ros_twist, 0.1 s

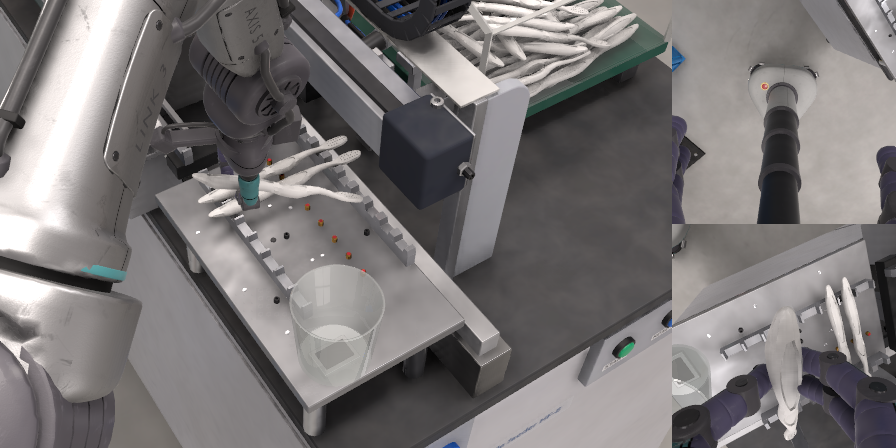R 381 -182 1063, 23 15 -96, 85 45 27, 8, tips 0 -9 95, 8 9 96, -8 11 97. L 326 17 1295, 0 0 -100, 0 -100 0, 83, tips 0 50 96, 8 -49 97, -8 -49 97. Camera -145 -352 1657, 64 11 -76, 20 -98 3

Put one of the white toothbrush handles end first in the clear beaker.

right_twist: {linear: {x: -0.138, y: -0.092, z: 0.180}, angular: {x: 0.86, y: 1.01, z: -0.43}}
right_gripper: {position: 0.000}
right_thumb: {thumb_x: 0.000, thumb_y: 0.000, thumb_z: 0.000}
right_index: {index_x: 0.000, index_y: 0.000, index_z: 0.000}
right_middle: {middle_x: 0.000, middle_y: 0.000, middle_z: 0.000}
left_twist: {linear: {x: 0.000, y: 0.000, z: 0.000}, angular: {x: 0.00, y: 0.00, z: 0.00}}
left_gripper: {position: 0.083}
left_thumb: {thumb_x: 0.000, thumb_y: 0.000, thumb_z: 0.000}
left_index: {index_x: 0.000, index_y: 0.000, index_z: 0.000}
left_middle: {middle_x: 0.000, middle_y: 0.000, middle_z: 0.000}
